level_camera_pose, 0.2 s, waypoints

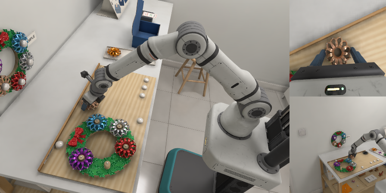R -161 764 649, -33 93 18, 50 1 87, 78. Camera 1591, 11 72 69, 99 -14 0
R460691412467593518550501587078

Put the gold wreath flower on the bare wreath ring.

R460686412467593518550501587077
